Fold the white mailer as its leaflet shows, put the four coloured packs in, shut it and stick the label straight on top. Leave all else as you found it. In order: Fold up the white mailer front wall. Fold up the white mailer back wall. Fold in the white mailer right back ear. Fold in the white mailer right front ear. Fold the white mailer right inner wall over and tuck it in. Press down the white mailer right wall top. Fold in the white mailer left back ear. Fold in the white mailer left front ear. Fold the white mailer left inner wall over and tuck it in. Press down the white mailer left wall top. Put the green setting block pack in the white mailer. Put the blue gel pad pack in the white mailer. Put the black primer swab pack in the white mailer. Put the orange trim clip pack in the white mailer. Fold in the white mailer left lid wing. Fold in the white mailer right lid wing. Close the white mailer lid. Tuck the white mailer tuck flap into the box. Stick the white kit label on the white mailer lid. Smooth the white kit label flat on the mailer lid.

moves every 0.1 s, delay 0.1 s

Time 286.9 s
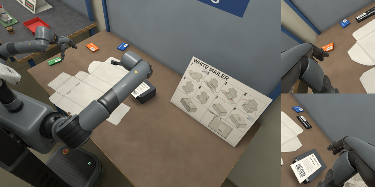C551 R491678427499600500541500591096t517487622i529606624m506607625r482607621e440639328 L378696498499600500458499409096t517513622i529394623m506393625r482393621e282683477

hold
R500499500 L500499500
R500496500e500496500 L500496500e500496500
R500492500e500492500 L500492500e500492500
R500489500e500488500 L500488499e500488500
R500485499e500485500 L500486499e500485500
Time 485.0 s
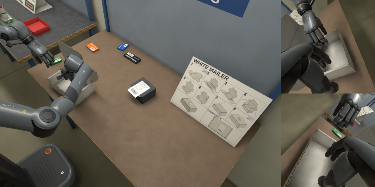C551 R391701443500600501433499574052t517513623i527581625m506581624r484581621e408648342 L348695471500600500409500542050t517486624i527420625m506419625r484420621e239632481

R502469462499505500500
R508470462499505501500
R513471462499505501500
R515472462499504501500
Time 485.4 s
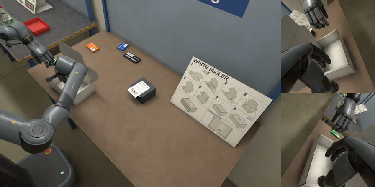C551 R393688426501600501439500579052t517513623i527581625m506581624r484581621e411640325 L348694471500600500409500542050t517486624i527420625m506419625r484420621e239632481

R515472462499504501500
R515471462500504500500
R513475466500503500500e490477467
R507486480e494486483
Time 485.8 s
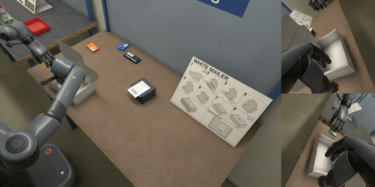C551 R399675410501600501444500583052t517513623i527581625m506581624r484581621e409628307 L348694471500600500409500542050t517486624i527420625m506419625r484420621e239632481

Re499495497
hold
hold
R500500500
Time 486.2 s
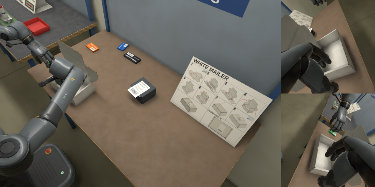C551 R400673407500600500444500583052t517513623i527581625m506581624r484581621e408624303 L348695471500600500409500542050t517486624i527420625m506419625r484420621e239632481

hold
L499499498
L498498498
hold
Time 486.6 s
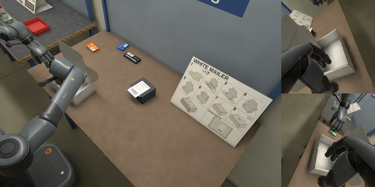C551 R400673407500600500444500583052t517513623i527581625m506581624r484581621e408624303 L347694470500600500409500542050t517486624i527420625m506419625r484420621e239632481

L499499500
hold
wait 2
R500499501
R498496504502500501500
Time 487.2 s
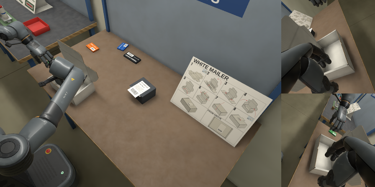C551 R400673407500600500444500583052t517513623i527581625m506581624r484581621e408624303 L347694470500600500409500542050t517486624i527420625m506419625r484420621e238632481

R496490510506500502500
R493483516510500504500e500501500
R490475521514501506500e501497501
R489467526518502507500e501496501
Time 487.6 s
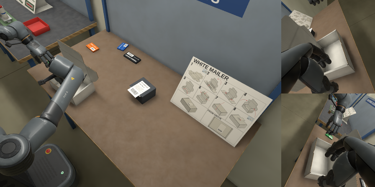C551 R398669411497600508445491583052t517513623i527581625m506581624r484581621e408625303 L347694470500600500409500542050t517486624i527420625m506419625r484420621e238632481

R490460530521503508500e500499499
R493452532524505509500e500499500
R497445532525507510500e501498501
R503440531525511512500e501499501
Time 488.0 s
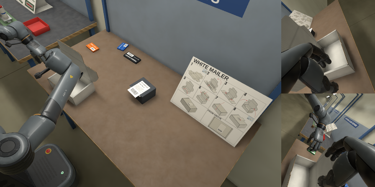C551 R394652425487592537451461578052t517513623i527581625m506581624r484581621e408624303 L347694470500600500409500542050t517486624i527420625m506419625r484420621e239631481

R511438529525514513500e500501500
R519439525523517513500e500501500
R528444521520521514500e501499502
R536454516516524515500e501499502
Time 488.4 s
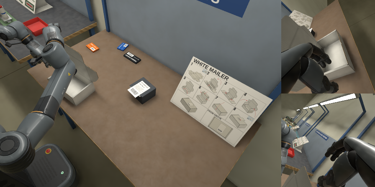C551 R397628437482573565471432568052t517513623i527581625m506581624r484581621e409622304 L347694470500600500409500542050t517486624i527420625m506419625r484420621e239631481

R542466511510525516500
R544480506504526517500e501500503
R543494502499525516500e501500503
R539511498492524516500e501501503
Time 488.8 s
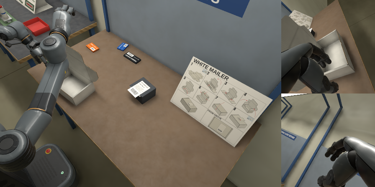C551 R415609444495556582516419557052t517513623i527581625m506581624r484581621e409621304 L347694470500600500409500542050t517486624i527420625m506419625r484420621e238632481

R531524494486521516500e501501503
R522534490481518515500e501500502
R514538485477514510500e501498501
R507539481474510506500e502494502
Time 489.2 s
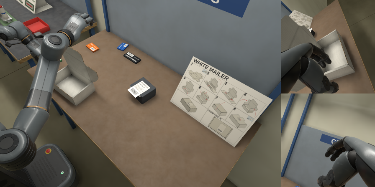C551 R429618441503571570551438560052t517513623i527581625m506581624r484581621e410621305 L347694470500600500409500542050t517486624i527420625m506419625r484420621e239632481

R499538478472505505500e503492503
R494536475472501504500e502492501
R493531473473498502500e502491502
R493525473476497500500e501491500
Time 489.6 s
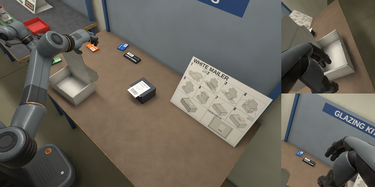C551 R430636431502593538560469574052t517513623i527581625m506581624r484581621e410618306 L347694470500600500409500542050t517486624i527420625m506419625r484420621e238632481

R492520475479496500500e501494500
R493514479483496501500
R495509484487496501500
R497506490492497500500 L500500500
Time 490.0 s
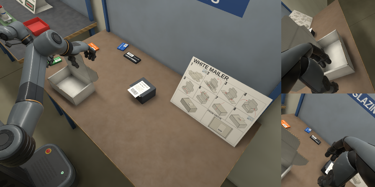C551 R427645419500600508556493583052t517513623i527581625m506581624r484581621e411615305 L347694470500600500409500542050t517486624i527420625m506419625r484420621e238632481

R498503496496499500500
hold
hold
hold
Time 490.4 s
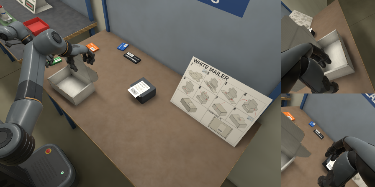C551 R426647417500600500553500585052t517513623i527581625m506581624r484581621e411614306 L347694470500600500409500542050t517486624i527420625m506419625r484420621e238632481

L488504516500503500500t500503500i500497500m500498500r500497500
L476508532500507500500
L471509540500509500500t500505500i500495500m500495500r500495500
L471509539500509500500t500503500i500498500m500498500r500498500
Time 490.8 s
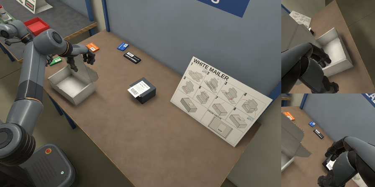C551 R426647416500600500554500584052t517513623i527581625m506581624r484581621e411614306 L342696476500600500411500546054t517488624i527418625m506418625r484417621e236628481

L473510538500509501500t500505500i500495500m500495500r500495500
L477510538500509501500t500503500i500498500m500498500r500498500
L484511538500510501500t500505500i500495500m500495500r500495500
L491512537500511501500i500497500r500497500
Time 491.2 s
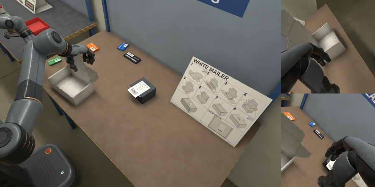C551 R426647417500600500554500584052t517513623i527581625m506581624r484581621e411614306 L331700493500600499419500558063t517493624i527413625m506413625r484413621e234625481

L502513536500512500500t500503500i500497500m500496500r500497500
L512514535501513500500
L521515535501514501500i500499500
L525514532501514501500
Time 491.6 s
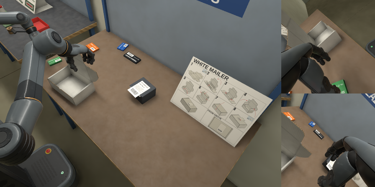C551 R425647417500600500554500584052t517513623i527581625m506581624r484581621e411614306 L331705508501600499430501571071t517497624i528410625m506409625r484409621e245634483

L518508519501509501500
L507503506
hold
hold
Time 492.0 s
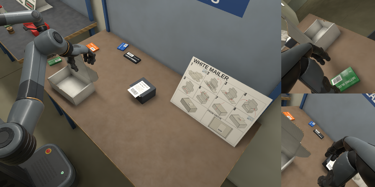C551 R426647417500600500554500584052t517513623i527581625m506581624r484581621e411614306 L338709517500600499441501580072t517497624i528410625m506409625r483409621e261638486

hold
hold
L502500501
L502500501
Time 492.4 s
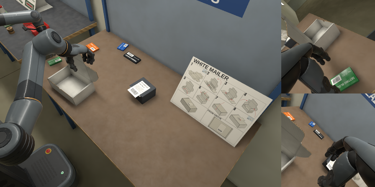C551 R425647417500600500554500584052t517513623i527581625m506581624r484581621e411614306 L338709517500600500440500580072t517497624i528410625m506409625r483409621e261638486

hold
hold
hold
hold
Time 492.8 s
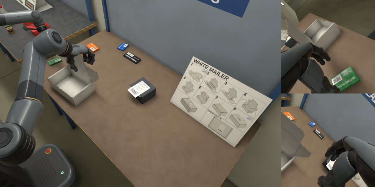C551 R426647417500600500554500584052t517513623i527581625m506581624r484581621e411614306 L338709517500600500440500580072t517497624i528410625m506409625r483409621e261638486

L501516500
L501531499
L501535498
L501530500
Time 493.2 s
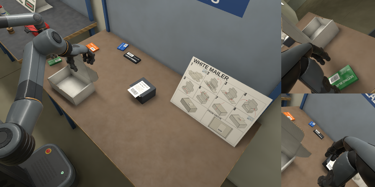C551 R426647417500600500554500584052t517513623i527581625m506581624r484581621e411614306 L338716517500600499440500580072t517497624i528410625m506409625r483409621e264641485

L500524500501501500500
L500520499
L500518499
L500516500
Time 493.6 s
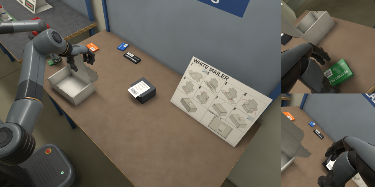C551 R426647417500600500554500584052t517513623i527581625m506581624r484581621e411614306 L339727517500600499441500581072t517497624i528410625m506409625r483409621e269646483

L500509500
R500500500
hold
hold
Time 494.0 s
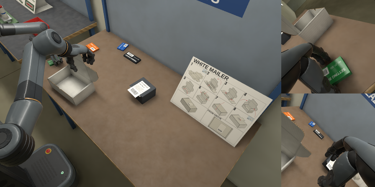C551 R426647416500600500554500584052t517513623i527581625m506581624r484581621e411614306 L339730517501600499441501581071t517497624i528410625m506409624r483409621e271647482

Lt500496500i500505500m500506501r500505500
Lt500491500i499510500m500511501r501511500
L499505501t500490500i499511500m500512501r501512500
Lt500490500i499511500m500512500r501512500
Lt500491500i500505500m500512500r500505500
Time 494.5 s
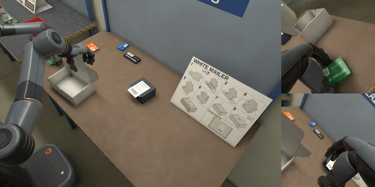C551 R426647416500600500554500584052t517513623i527581625m506581624r484581621e411614306 L339730516501600499441502581058t517490624i527418625m506415625r484419621e272647482

Lt500491500i500505500m500505500r500504500
Lt500503500m500504500r500499500
Lm500501500
Li499506500
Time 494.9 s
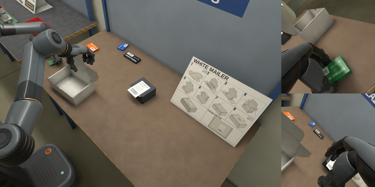C551 R426647416500600500554500584052t517513623i527581625m506581624r484581621e411614306 L339730516501600499441501581049t517488624i526421625m506424625r485423621e272647482

Lt500499500i500502500r500501500
Lt501492499i500504499m500502499
Lt501484498i499508499m500504499r500502499
Lt501480497i499512498m500506498r500503499
Lt501483498m500507499
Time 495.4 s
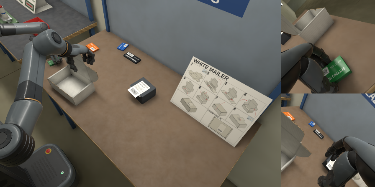C551 R426647416500600500554500584052t517513623i527581625m506581624r484581621e411614306 L339730517501600499441501580047t517486624i526423624m506424624r485424621e272647482

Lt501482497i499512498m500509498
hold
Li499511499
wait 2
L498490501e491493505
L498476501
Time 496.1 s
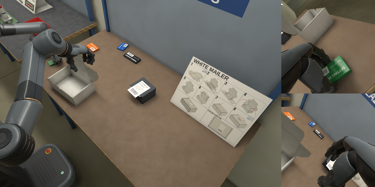C551 R426647416500600500554500584052t517513623i527581625m506581624r484581621e411614306 L339730516500600499441501580045t517486623i526424625m506425624r485425621e272647482

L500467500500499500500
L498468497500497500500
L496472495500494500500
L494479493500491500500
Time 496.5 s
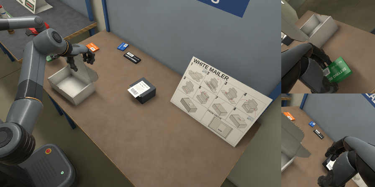C551 R426647417500600500554500584052t517513623i527581625m506581624r484581621e411614306 L338717516500600500438500579045t517486623i526424625m506425624r485426620e264642485

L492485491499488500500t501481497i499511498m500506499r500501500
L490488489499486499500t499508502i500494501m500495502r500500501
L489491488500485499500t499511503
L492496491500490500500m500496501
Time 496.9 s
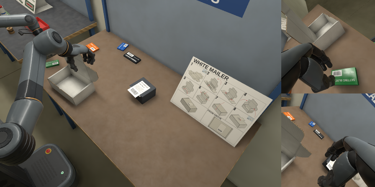C551 R426647417500600500554500584052t517513623i527581625m506581624r484581621e411614306 L335711512500600500425500566027t517473622i526431624m506429624r485426621e251638484

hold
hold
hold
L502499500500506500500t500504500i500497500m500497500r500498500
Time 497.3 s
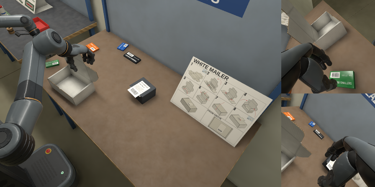C551 R426647416500600500554500584052t517513623i527581625m506581624r484581621e411614306 L333710510500600500421500561036t517479624i526427625m506427624r485426621e246636483

L503498499500511500500t500502500i500498500m500498500r500499500
L504497499500513500500t500507500i501494500m500493500r499493500
L504498499500514500500t500502500i500498500m500498500r500498500
L505498500500514500500t500507500i501494500m500494500r499494500
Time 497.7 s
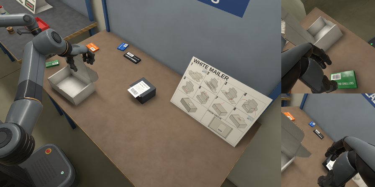C551 R426647417500600500554500584052t517513623i527581625m506581624r484581621e411614306 L335709510500600500431500573045t517484624i526422625m506422625r485422621e250637484

L505498500500513500500t500510500i501490500m500491500r499490500
L502499500500508500500t500515500i501485500m500485500r499485500
Lt500515500i501486500m500486500r499486500
hold
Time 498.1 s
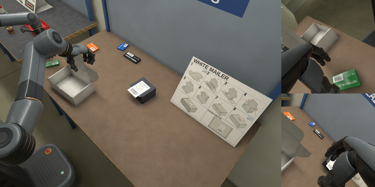C551 R426647417500600500554500584052t517513623i527581625m506581624r484581621e411614306 L336709510500600500443500582071t517496624i528409625m506409625r483409622e255638485

hold
hold
hold
hold
hold
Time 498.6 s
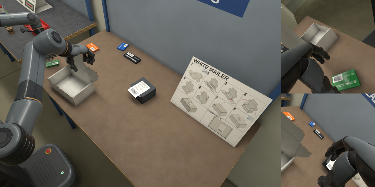C551 R426647417500600500554500584052t517513623i527581625m506581624r484581621e411614306 L336709510500600500443500582084t517504624i528404625m506404625r483403621e255638485

hold
L499515500
L499530500
L500535499500500501500
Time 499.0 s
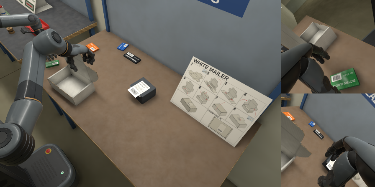C551 R426647417500600500554500584052t517513623i527581625m506581624r484581621e411614306 L336711510500600500443500582084t517504624i528404625m506404625r483403621e256639484

L500530500
L500524500
L500520500
L500518500
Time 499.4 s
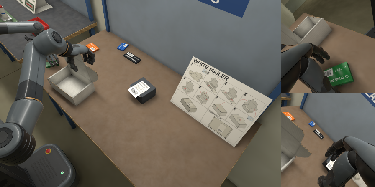C551 R426647417500600500554500584052t517513623i527581625m506581624r484581621e411614306 L336725510500600499443500582084t517504624i528404625m506404625r483403621e260645482

L499516500
L500510500
hold
hold
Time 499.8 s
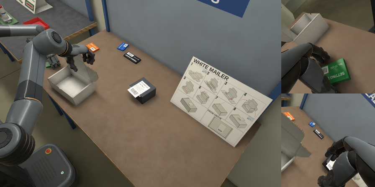C551 R426647416500600500554500584052t517513623i527581625m506581624r484581621e411614306 L336730510500600499443501582084t517504624i528404625m506403624r483403621e263648481

hold
Lt500498500i500503500m500503501r500501500
L500502500t500493500i499508500m500509501r501507500
Lt500489500i499512500m500513501r501511500
Lt500490500i499512500m500512500r501511500
Lt500490500i499512500m500512500r501511500
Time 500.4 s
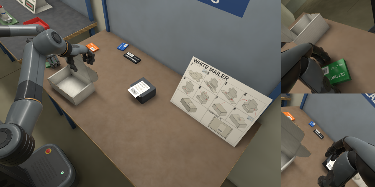C551 R426647416500600500554500584052t517513623i527581625m506581624r484581621e411614306 L336730510501600499443501582070t517497624i527412625m506408625r484410621e263648481

Lt500490500i499512500m500512500r501511500
Lt500491500i499506500m500512500r501510499
Lt500505500i500505500m500505500r500497499
Lt500500499i500503500m500500499r500501500
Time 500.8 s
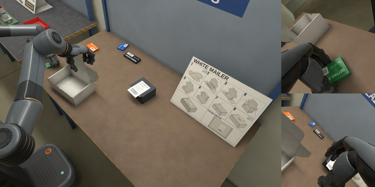C551 R426647416500600500554500584052t517513623i527581625m506581624r484581621e411614306 L336730510500600499443501582048t517487624i526423625m506423625r485423621e263648481

Lt500491499i500506499m500501499r500501500
Lt501482498i499510498m500504499r500502500
Lt501483498i499512498m500506499r500503499
Lt501482498i499513498m500508499
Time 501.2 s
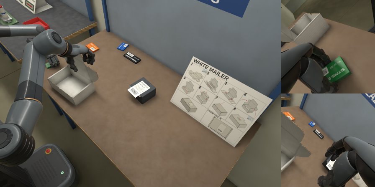C551 R426647416500600500554500584052t517513623i527581625m506581624r484581621e411614306 L336730510500600499443501582046t517486624i526424624m506423624r485423621e263648481

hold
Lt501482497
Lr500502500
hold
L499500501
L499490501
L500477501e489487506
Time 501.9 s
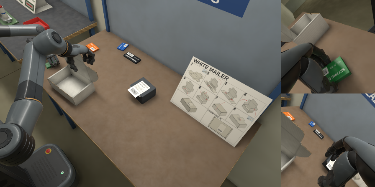C551 R426647417500600500554500584052t517513623i527581625m506581624r484581621e411614306 L336730510500600499443500582045t517486624i526425625m506425624r485424621e263648481

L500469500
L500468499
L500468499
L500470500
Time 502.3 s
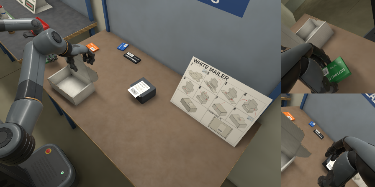C551 R426647417500600500554500584052t517513623i527581625m506581624r484581621e411614306 L336717510500600500443500582045t517486624i526425625m506425624r485424621e258642484

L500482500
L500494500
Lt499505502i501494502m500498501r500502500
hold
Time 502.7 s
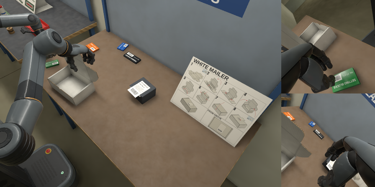C551 R426647417500600500554500584052t517513623i527581625m506581624r484581621e411614306 L336711510500600500443500582020t518469621i525436623m506431623r485425621e256639485

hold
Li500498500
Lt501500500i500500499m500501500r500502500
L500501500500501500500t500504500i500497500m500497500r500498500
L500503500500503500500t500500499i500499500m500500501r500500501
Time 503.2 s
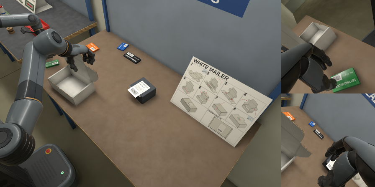C551 R426647417500600500554500584052t517513623i527581625m506581624r484581621e411614306 L336711510500600500443500582034t517478624i526428624m506428624r485428621e256639485

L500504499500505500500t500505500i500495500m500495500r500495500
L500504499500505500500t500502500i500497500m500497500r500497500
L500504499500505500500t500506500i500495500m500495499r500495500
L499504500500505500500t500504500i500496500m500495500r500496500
